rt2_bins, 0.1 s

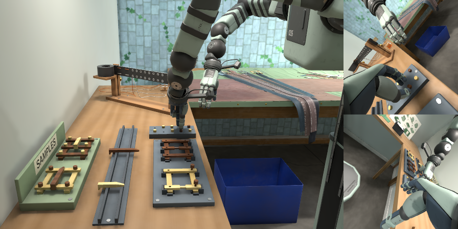R 328 -208 68, -1 0 -100, 36 93 -1, 81, tips 13 -10 103, 18 89 104, 3 90 105, -11 90 102. L 436 -47 42, 0 0 -100, -8 100 0, 15, tips 13 -26 104, 20 -53 105, 6 -54 105, -8 -34 56. Base. Camera 440 859 399, 3 -94 -34, -100 -3 1

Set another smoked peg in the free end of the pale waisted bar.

0 128 128 128 128 128 128 0 128 128 128 128 128 128 128 128 128 128 128 128 128 128 125 128 128 128 206 128 128 128 128 128 128 128 128 128 128 128 128 128 128 128
